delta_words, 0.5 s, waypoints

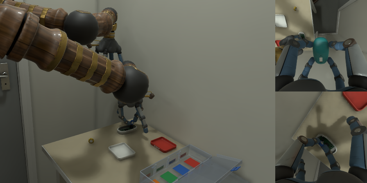R 6 512 1068, 13 98 12, -79 17 -59, 19, tips 0 -20 178, 116 0 177, 0 19 178, -124 0 174. L -137 288 1168, 0 100 0, -99 0 12, 73, tips 0 46 178, 47 -2 178, 0 -46 179, -46 -1 179. Camera 1366, 2 31 95, 100 -7 0

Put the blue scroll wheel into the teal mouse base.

R left 1 down 6 away 1 close 15t500509495i500500500m500486492r495500497 L right 0 close 15t499489496i485504495m494517494r516494495
